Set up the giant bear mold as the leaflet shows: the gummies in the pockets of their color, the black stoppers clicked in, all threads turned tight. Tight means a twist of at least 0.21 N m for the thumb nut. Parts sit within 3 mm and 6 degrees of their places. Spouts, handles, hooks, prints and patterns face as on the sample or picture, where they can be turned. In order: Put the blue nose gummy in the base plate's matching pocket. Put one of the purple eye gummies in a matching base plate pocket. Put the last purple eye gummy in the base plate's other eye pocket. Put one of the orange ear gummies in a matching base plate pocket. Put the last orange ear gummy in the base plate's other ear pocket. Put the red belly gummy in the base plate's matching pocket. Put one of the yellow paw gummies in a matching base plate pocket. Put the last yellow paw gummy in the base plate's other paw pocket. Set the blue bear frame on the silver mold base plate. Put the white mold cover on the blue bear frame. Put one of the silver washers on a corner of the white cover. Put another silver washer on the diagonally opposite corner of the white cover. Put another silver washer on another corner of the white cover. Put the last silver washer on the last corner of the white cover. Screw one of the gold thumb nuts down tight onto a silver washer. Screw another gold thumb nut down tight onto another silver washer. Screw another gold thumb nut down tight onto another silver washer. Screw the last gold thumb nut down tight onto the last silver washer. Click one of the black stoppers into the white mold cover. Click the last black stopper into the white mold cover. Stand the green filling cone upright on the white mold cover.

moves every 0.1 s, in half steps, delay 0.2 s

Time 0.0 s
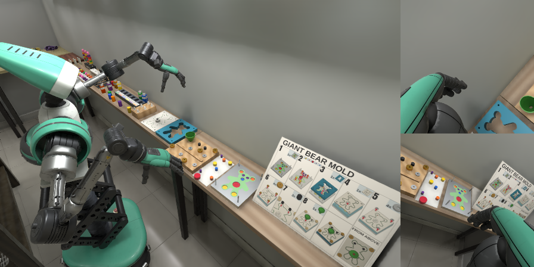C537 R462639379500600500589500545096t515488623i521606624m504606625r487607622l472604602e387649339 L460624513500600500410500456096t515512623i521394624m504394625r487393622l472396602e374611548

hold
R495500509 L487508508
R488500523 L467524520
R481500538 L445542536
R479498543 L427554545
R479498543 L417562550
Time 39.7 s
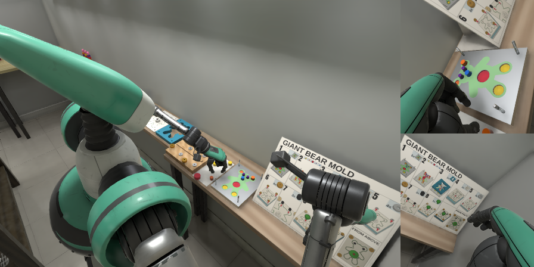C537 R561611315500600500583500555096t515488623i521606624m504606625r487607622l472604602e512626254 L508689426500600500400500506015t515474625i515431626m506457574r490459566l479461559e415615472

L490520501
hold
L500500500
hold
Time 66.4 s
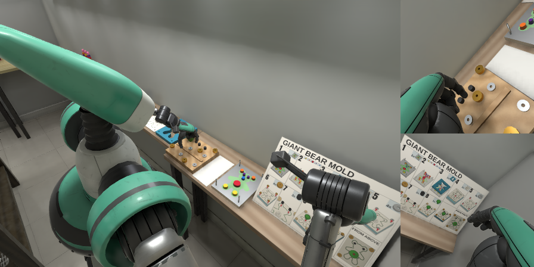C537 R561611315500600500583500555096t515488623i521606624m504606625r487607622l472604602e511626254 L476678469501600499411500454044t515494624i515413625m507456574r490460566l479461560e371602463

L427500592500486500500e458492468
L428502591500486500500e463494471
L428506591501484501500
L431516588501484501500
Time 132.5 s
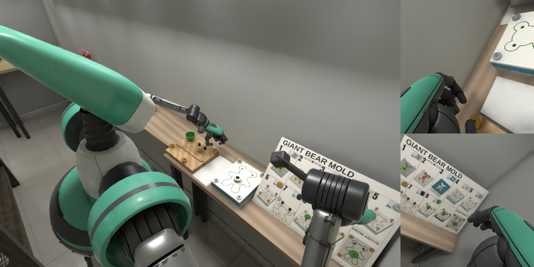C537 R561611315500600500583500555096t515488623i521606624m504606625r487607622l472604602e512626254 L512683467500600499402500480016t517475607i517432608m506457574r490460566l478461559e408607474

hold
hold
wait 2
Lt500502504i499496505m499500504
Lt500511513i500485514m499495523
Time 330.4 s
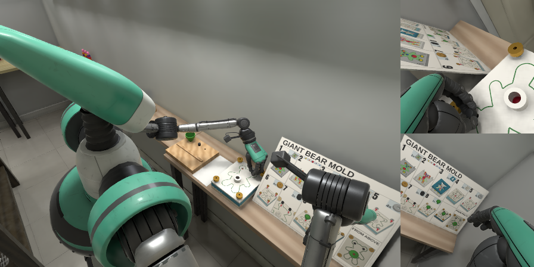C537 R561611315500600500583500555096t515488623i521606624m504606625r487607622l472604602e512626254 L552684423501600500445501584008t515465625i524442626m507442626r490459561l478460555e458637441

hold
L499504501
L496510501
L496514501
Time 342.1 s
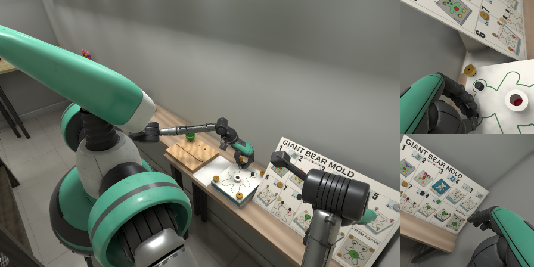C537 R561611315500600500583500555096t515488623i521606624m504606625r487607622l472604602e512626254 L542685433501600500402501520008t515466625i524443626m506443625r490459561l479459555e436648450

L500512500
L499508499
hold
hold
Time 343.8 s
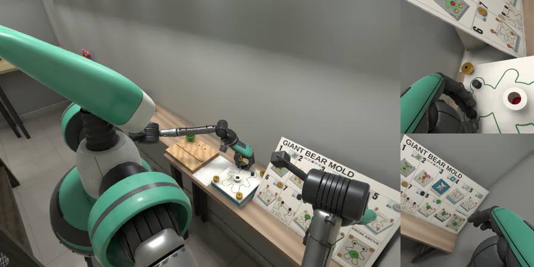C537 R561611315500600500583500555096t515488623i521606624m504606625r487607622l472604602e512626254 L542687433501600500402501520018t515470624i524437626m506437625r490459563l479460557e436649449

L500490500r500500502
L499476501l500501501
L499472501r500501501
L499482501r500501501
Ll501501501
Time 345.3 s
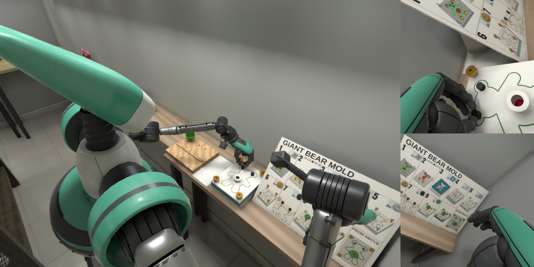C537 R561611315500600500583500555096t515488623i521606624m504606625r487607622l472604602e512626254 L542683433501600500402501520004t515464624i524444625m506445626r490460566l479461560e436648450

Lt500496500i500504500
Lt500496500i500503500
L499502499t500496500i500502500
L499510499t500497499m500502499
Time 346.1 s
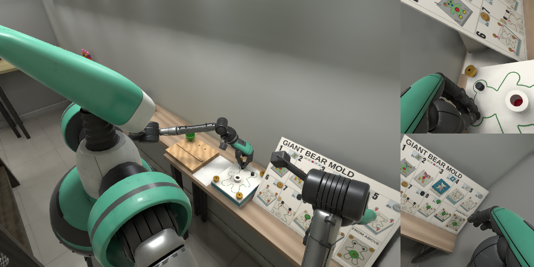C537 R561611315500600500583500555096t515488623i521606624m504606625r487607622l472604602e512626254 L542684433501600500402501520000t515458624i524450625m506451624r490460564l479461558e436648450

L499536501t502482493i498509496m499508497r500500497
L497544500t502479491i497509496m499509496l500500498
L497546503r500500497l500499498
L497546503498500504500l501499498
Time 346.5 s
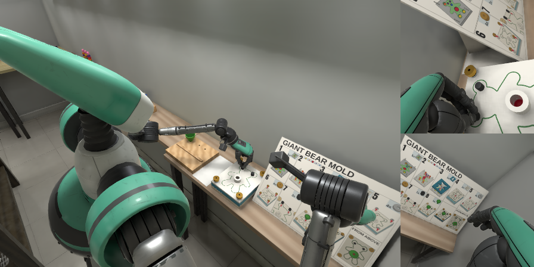C537 R560611315500600500583500555096t515488623i521606624m504606625r487607622l472604602e512626254 L543685432502600500402502520000t515459624i524452624m506453623r491460561l479461555e436648450

Lr500500497l500499498
hold
Lm499507497r499499498l500499498
hold
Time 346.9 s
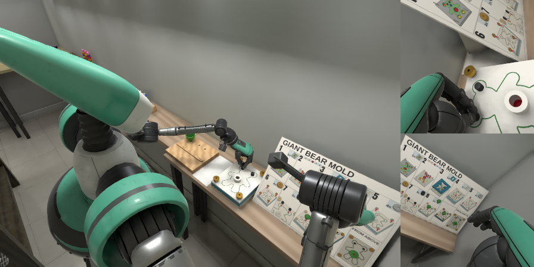C537 R560611314500600500583500555096t515488623i521606624m504606625r487607622l472604602e512626254 L543685432503600499402503520000t514459624i523451625m506454623r491460558l479460553e436648450

L498550504
L498552504r500499499l500499499
L497554505
hold
Lr500498499
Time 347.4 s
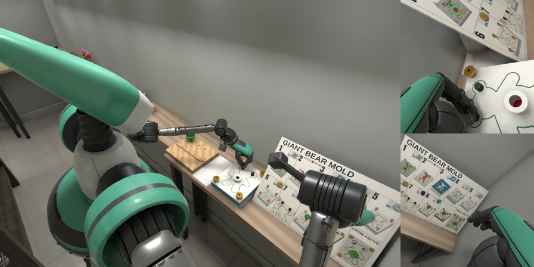C537 R559611314501600500583500555096t515488623i521606624m504606625r487607622l472604602e512626254 L543685432503600500402503520000t514459624i522451625m506454623r490459557l478458551e436648450

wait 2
L498534504
L497512505
L498486504
L494460508t503480492
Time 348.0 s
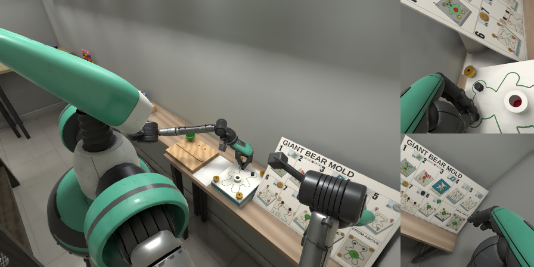C537 R560611314500600500583500555096t515488623i521606624m504606625r487607622l472604602e512626254 L543685432502600500402502520000t514459624i522451625m506454623r490457556l478458551e436648450

L473438527t501493497i500499499m500497500r500501502l500501501
L448442547t500517502i502484502m501476503r500502506l501501503
L432462565t500534501i503470501m501464502r500501506l501502507
L425486575t499535501i501470500m500471501r500502508l500502505
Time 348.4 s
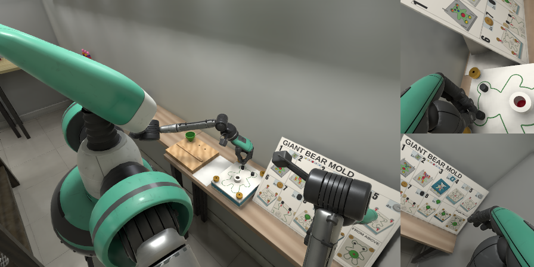C537 R561611315500600500583500555096t515488623i521606624m504606625r487607622l472604602e512626254 L538676437501600499402501520000t516458623i523446625m506447625r490458558l478459552e432645455

L423498579i499478499m500481499l500501502
L423500579t500509499l500500502
L422500578
L419502577l500501502
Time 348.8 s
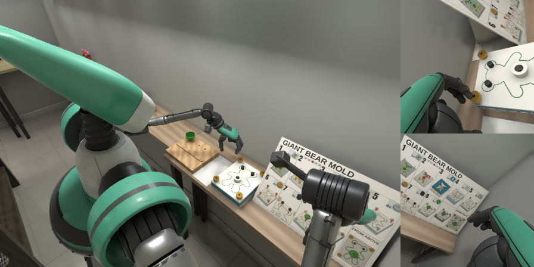C537 R561611315500600500583500555096t515488623i521606624m504606625r487607622l472604602e512626254 L524674451501600499402501520059t515491624i524416626m507417626r490460565l478461557e416642461

L422500578l500500501
L422500578l500500501
L422500578
L422502578
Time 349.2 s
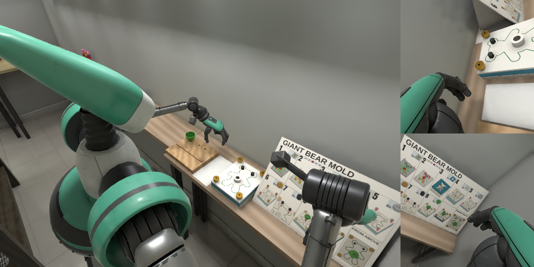C537 R561611315500600500583500555096t515488623i521606624m504606625r487607622l472604602e512626254 L508674467501600499402501520063t515493624i523414626m507414626r490460566l478461559e400636464

L423502579
L422502578
L423508576
L429518571
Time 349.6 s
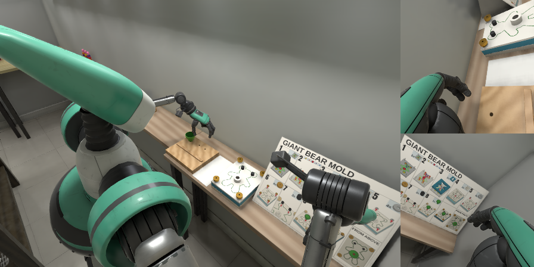C537 R561611315500600500583500555096t515488623i521606624m504606625r487607622l472604602e512626254 L491674484501600499402501520063t515493624i523414626m507414626r490460566l478461559e388628465

L447534552e477482499
L470542529
L488532511
L497514503
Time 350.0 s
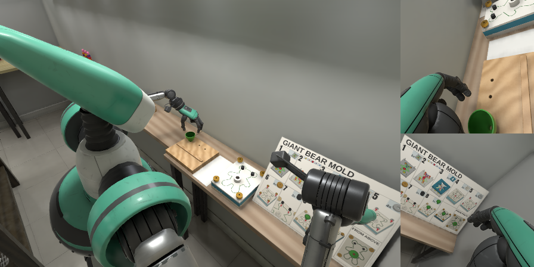C537 R561611315500600500583500555096t515488623i521606624m504606625r487607622l472604602e512626254 L480680495501600499402501520063t515493624i523414626m507414626r490460566l478461559e382625465

hold
hold
hold
hold
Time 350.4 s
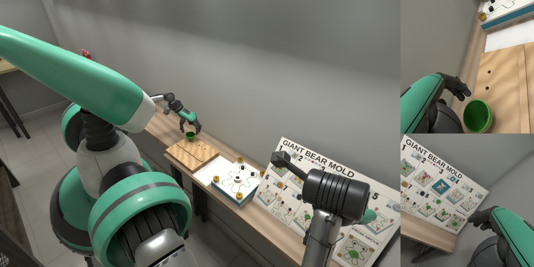C537 R561611315500600500583500555096t515488623i521606624m504606625r487607622l472604602e512626254 L479682496501600499402501520063t515493624i523414626m507414626r490460566l478461559e383625465

L500508497
L500518497
L500526497
L500524500
L500514500
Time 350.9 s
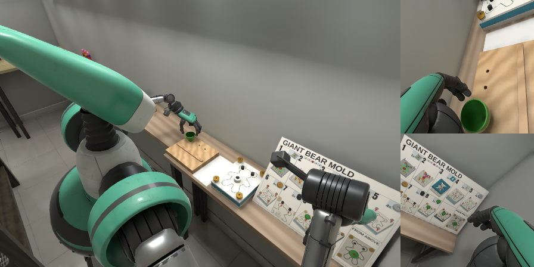C537 R561611315500600500583500555096t515488623i521606624m504606625r487607622l472604602e512626254 L479685495501600499402501520063t515493624i523414626m507414626r490460566l478461559e383627464

hold
hold
Lt500496501i500501500m500503500
L500500500t500494501i500504500m500505500
Lt500495500m500505500
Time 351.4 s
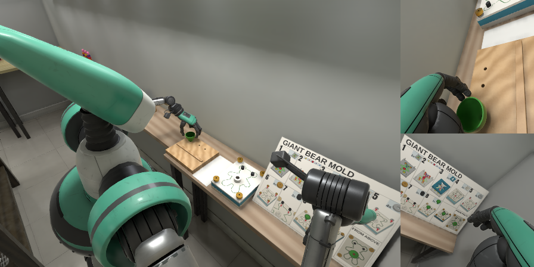C537 R561611315500600500583500555096t515488623i521606624m504606625r487607622l472604602e512626254 L479687495501600499402501520063t515492624i523414626m507415626r490460566l478461559e383627464

Li500504500m500505500
Lt500497500i500504500m500506500
Lt500497500i500504500m500506500
Lt500501500i500505500m500500499
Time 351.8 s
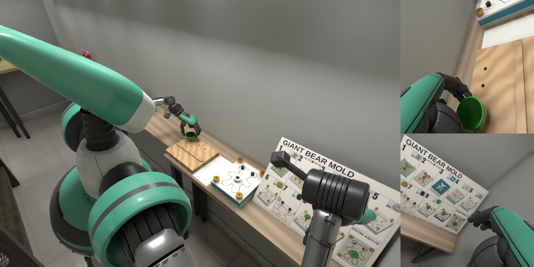C537 R561611315500600500583500555096t515488623i521606624m504606625r487607622l472604602e512626254 L479687495501600499402501520053t515488625i523419626m507421626r490460566l478461559e383627464

Li500505500
Li500506500
Lt500495500i500501500m500503500
Lt500490499i500502499m499506500r500500498l501500498
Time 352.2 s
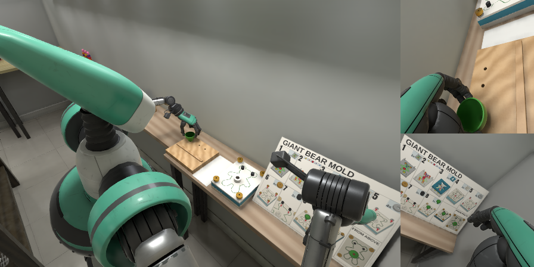C537 R561611315500600500583500555096t515488623i521606624m504606625r487607622l472604602e512626254 L479687495501600499402501520052t515490625i523424626m507421625r490460566l478461559e383627464

Lr500500497
L500496500i500504499l501500497
L500484500r500500497
L500468500r500500497l500500498
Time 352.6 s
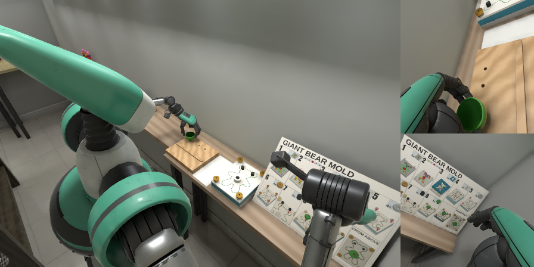C537 R561611315500600500583500555096t515488623i521606624m504606625r487607622l472604602e512626254 L479687495501600499402501520049t515487624i524423625m506423625r490460563l479461557e383627464

L500454500l500500498
L503444492r500500497l500500498
L520436469
L539436444r500499498l500499498
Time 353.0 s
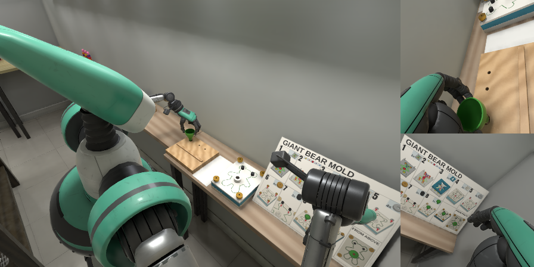C537 R561611315500600500583500555096t515488623i521606624m504606625r487607622l472604602e512626254 L480678495501600499402501520049t515487624i524423625m506423625r491460560l479460555e382624465

L554454422
L562476410
L565492402t501492500i499504500m501505499r499499499l500499499
L567498403
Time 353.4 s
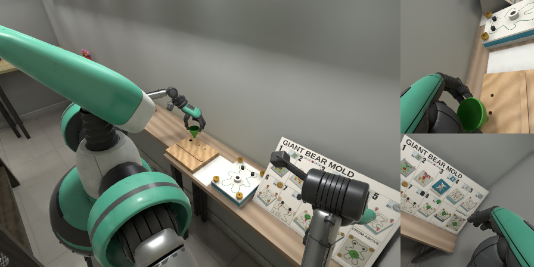C537 R561611315500600500583500555096t515488623i521606624m504606625r487607622l472604602e512626254 L489669481501600500402501520049t515487624i524423625m506423625r491459558l479459553e385625466

L567500403
L567500403
L567498403
L565498405
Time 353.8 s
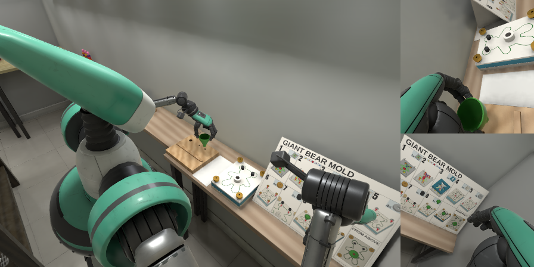C537 R561611315500600500583500555096t515488623i521606624m504606625r487607622l472604602e512626254 L504668459500600499402501520049t516487625i523423626m507423625r490459558l478459552e396634465

L565498405
L565500405
L567500403
L565500402
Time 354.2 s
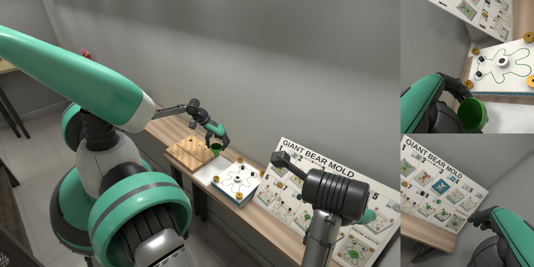C537 R561611315500600500583500555096t515488623i521606624m504606625r487607622l472604602e512626254 L516668442500600499402501520049t516487625i523423626m507423625r490459558l478459552e412641462

L565498402
L562500407
L551508425
L536514447
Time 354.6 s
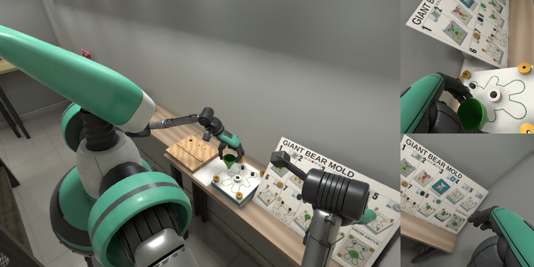C537 R561611315500600500583500555096t515488623i521606624m504606625r487607622l472604602e512626254 L529668422500600499402500520049t516487625i523423626m507423625r490459558l478459552e429646455

L519512473
hold
hold
hold
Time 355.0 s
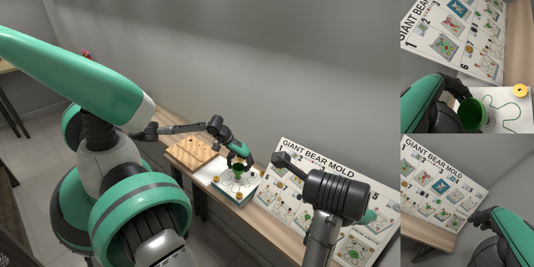C537 R561611315500600500583500555096t515488623i521606624m504606625r487607622l472604602e512626254 L534670415500600499402501520049t516487625i523423626m507423625r490459558l478459552e435648451

hold
L500504500
L500510500
L500516500
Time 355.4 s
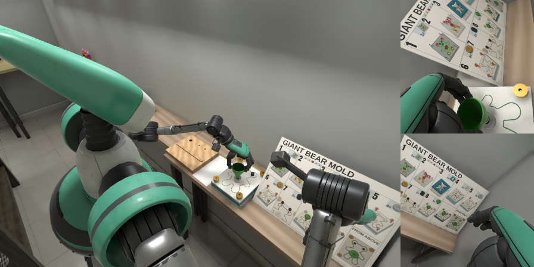C537 R561611315500600500583500555096t515488623i521606624m504606625r487607622l472604602e512626254 L534671415501600499402501520049t516487625i523423626m507423625r490459558l478459552e435648451

L500518500
L500522500t500492499i500504499m499505499r500499500
L499530499
L500522500
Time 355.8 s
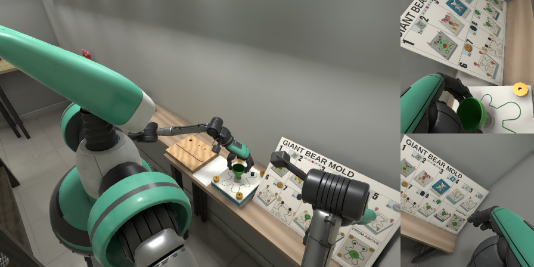C537 R561611315500600500583500555096t515488623i521606624m504606625r487607622l472604602e512626254 L534673415501600499402501520048t515487625i523424626m507424625r490459557l478459552e434649450

L500508500i500505500
Lt500496500i500505500m500503500
Lt500496500
Lt500495500i500505500m500503500
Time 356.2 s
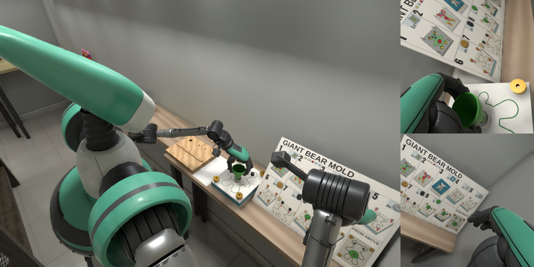C537 R561611315500600500583500555096t515488623i521606624m504606625r487607622l472604602e512626254 L534676415501600499402501520038t515481624i524427625m506428625r490458557l478459552e433650450

Lt500493499
Lt500495499
Lt500498500i500501500m500501500
L500498500t500501500i500499500m500499500
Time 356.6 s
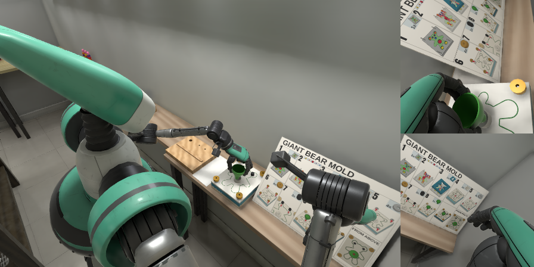C537 R561611315500600500583500555096t515488623i521606624m504606625r487607622l472604602e512626254 L534676415501600499402501520037t515481624i524428626m506429625r490458557l478459552e433650450

Lt500502500i500498500m500498500
Lt500502500i500498500m500497500
Lt500503500i500497500m500497500
Lt500506500i500494500m500493500r500500501l500501501
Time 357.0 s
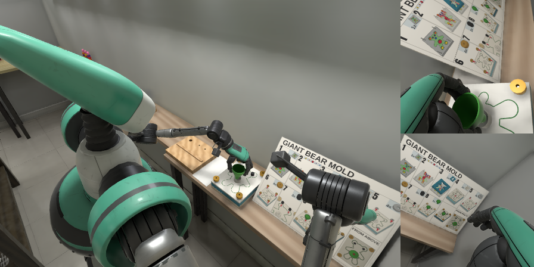C537 R561611315500600500583500555096t515488623i521606624m504606625r487607622l472604602e512626254 L534676415501600499402501520041t515483624i524426626m506428625r490458557l478459552e433649450

Lt500508500i500490499m500489500r500500502
Lt500506500r501503504l500502506
Lr501503504
Lr500502504
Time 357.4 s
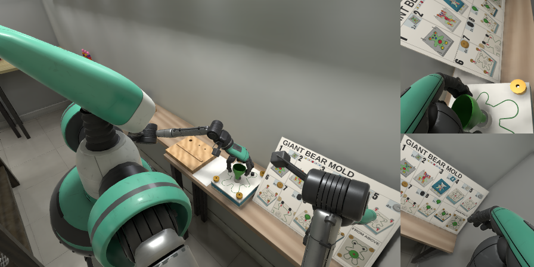C537 R561611315500600500583500555096t515488623i521606624m504606625r487607622l472604602e512626254 L534676415501600499402501520058t515490624i524417625m506417625r490459560l478460554e433649450

hold
L500496500r500500502l501500502
L500480500r500500502
L499460501500498500500
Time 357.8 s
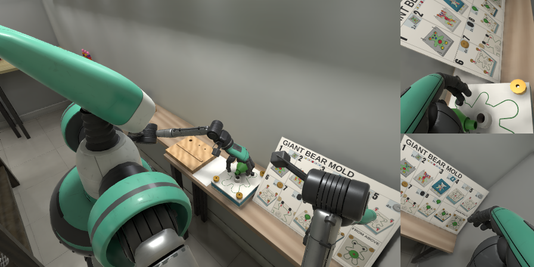C537 R561611315500600500583500555096t515488623i521606624m504606625r487607622l472604602e512626254 L534676415501600499402501520061t515492624i524415625m506416625r490461563l478461558e433649450

L497442503500490500500r500499501
L493434507500482500500r500499501e511480512
L482438516500474500500
L470452529500468500500
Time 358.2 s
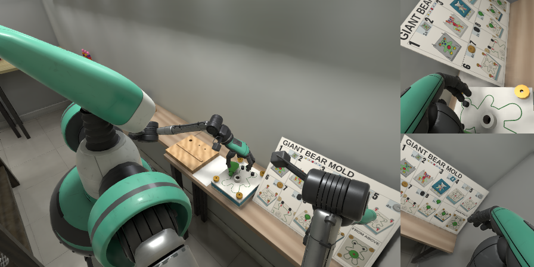C537 R561611315500600500583500555096t515488623i521606624m504606625r487607622l472604602e512626254 L533666415501600499401501514061t515492624i524415625m506416625r490460565l479461560e436647451

L460470539500466500500
L452482545500466500500
L446492548501466501500
L446498551501468501500
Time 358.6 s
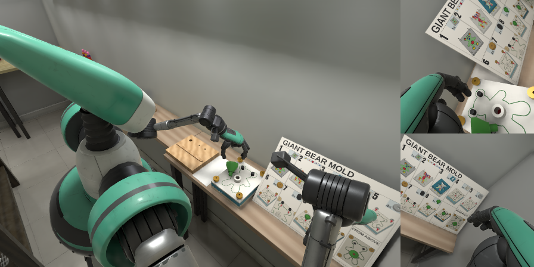C537 R561611315500600500583500555096t515488623i521606624m504606625r487607622l472604602e512626254 L526659423502600499400501491061t515492624i524415625m506416625r490460566l479461560e430645455

L451500547499472501500
L460500539499476501500
L476500524
L491500508501494501500
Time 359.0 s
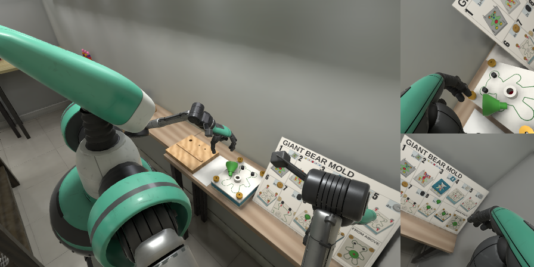C537 R561611315500600500583500555096t515488623i521606624m504606625r487607622l472604602e512626254 L516658432501600499404501471061t515492624i524415625m506416625r490460566l479461560e421645458

hold
hold
L500500500
L504502502496506498500t500503500i500497500m500496500
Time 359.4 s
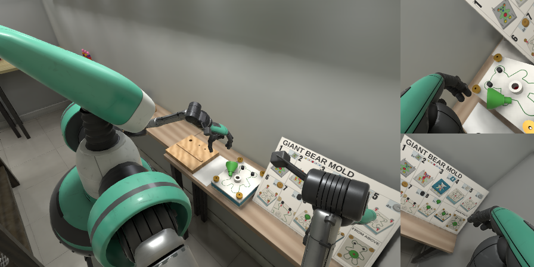C537 R561611315500600500583500555096t515488623i521606624m504606625r487607622l472604602e512626254 L515658433501600499405501468061t515492624i524415625m506416625r490460566l479461560e420645458

L512504505486516494500
L519506510478524490500
L522506510474526489500
L522506507475526487500
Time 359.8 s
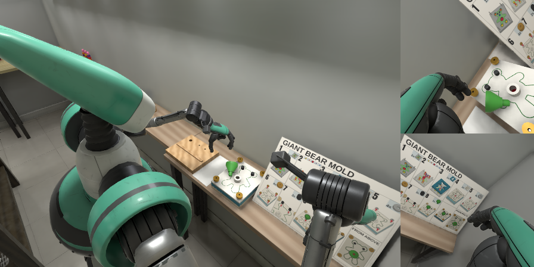C537 R561611315500600500583500555096t515488623i521606624m504606625r487607622l472604602e512626254 L517659434504600491403502477067t515494624i524413625m506412625r490460566l479461560e417645458

L522506507475526487500
L521508508475526487500
L522508510475526487500
L521510508475526487500
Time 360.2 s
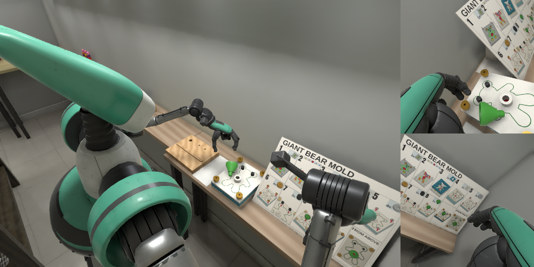C537 R561611315500600500583500555096t515488623i521606624m504606625r487607622l472604602e512626254 L522660434509596473400508495067t515494624i524412625m506412625r490460566l479461560e415646458

L521510508474526489500
L519514507475526490500
L519516507477526489500
L515522505477526489500
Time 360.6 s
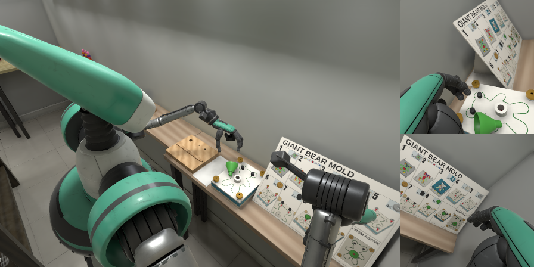C537 R561611315500600500583500555096t515488623i521606624m504606625r487607622l472604602e512626254 L526662435509589455402516511067t515494624i524412625m506412625r490460566l479461560e418648456

L512524505475528487500
L510530505475528487500
L507534505475526487500
L504540504477526489500
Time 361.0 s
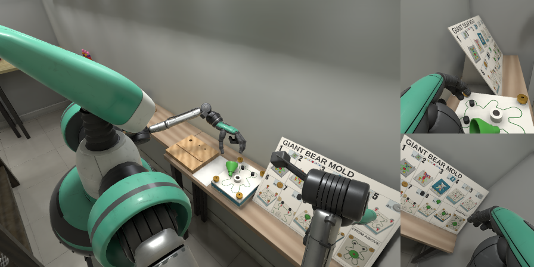C537 R561611315500600500583500555096t515488623i521606624m504606625r487607622l472604602e512626254 L529667436506579439407527526067t515494624i524412625m506412625r490460566l479461560e425651452

L504542504477526489500
L501532501482520492500
L500518500
hold
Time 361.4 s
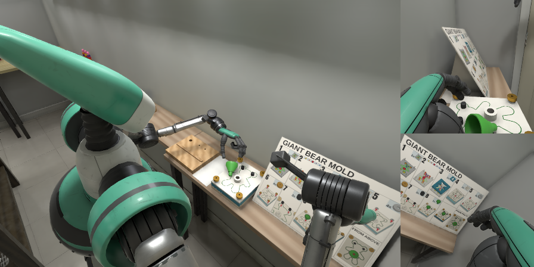C537 R561611315500600500583500555096t515488623i521606624m504606625r487607622l472604602e512626254 L530674436500568426415539536067t515494624i524412625m506412625r490460566l479461560e435651448

hold
L500498500500500500500
hold
hold
